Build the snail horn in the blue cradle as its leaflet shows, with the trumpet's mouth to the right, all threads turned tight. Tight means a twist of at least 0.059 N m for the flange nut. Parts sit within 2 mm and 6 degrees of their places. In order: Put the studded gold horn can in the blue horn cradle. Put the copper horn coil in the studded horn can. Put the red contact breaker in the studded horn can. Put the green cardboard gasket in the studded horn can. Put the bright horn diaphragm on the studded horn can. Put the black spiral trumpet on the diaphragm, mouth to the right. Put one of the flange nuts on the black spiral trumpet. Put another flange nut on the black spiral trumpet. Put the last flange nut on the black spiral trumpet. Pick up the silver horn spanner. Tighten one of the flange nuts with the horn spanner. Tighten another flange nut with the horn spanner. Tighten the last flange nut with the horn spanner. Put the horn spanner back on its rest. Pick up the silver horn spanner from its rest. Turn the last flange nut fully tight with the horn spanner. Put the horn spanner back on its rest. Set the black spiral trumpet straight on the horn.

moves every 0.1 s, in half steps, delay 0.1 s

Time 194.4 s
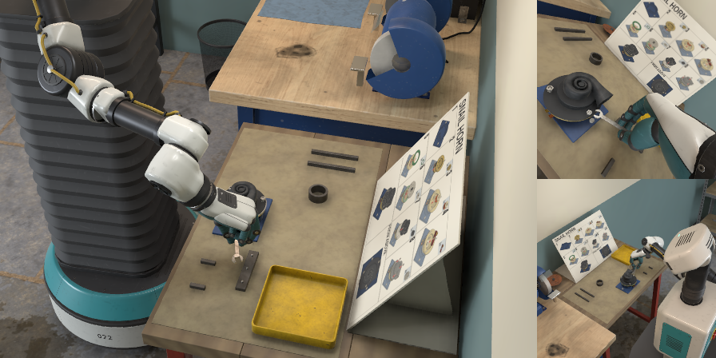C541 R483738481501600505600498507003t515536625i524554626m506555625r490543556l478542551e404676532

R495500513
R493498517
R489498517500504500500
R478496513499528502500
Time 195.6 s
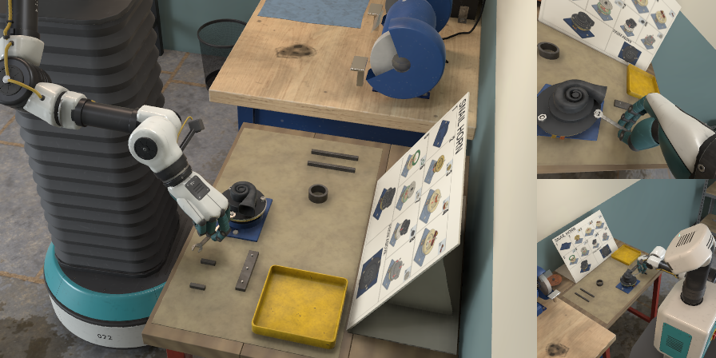C541 R470738487504600503575499434003t515536624i524554626m506555625r490543556l478542551e376686537

R471498546500598500500
R476498555502606501500
R487498559502612501500
R496500563501614503500
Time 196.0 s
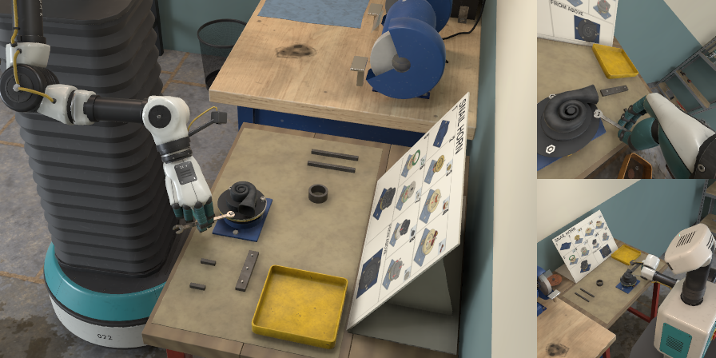C541 R465738494506600501530499405003t515536624i524554626m506555625r490543556l478542551e379694547

R509500564501614503500
R514498557501598503500
R500496537501558503500
R483494510501508503500
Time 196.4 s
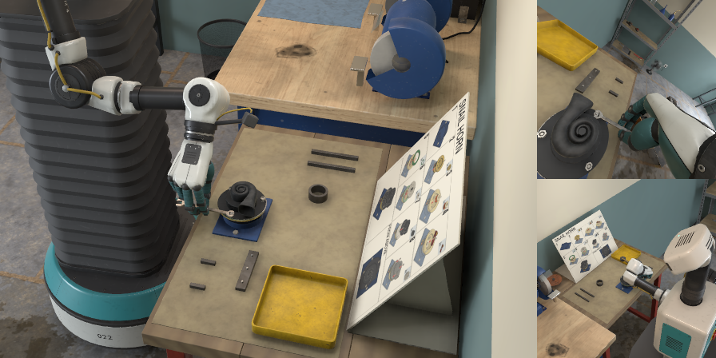C541 R465738505506600496460499408003t515536624i524554626m506555625r490543556l478542551e399700563

R467494474501450503500
R470494445502410501500
R485494429500388500500t500510497
R508494428500384500500
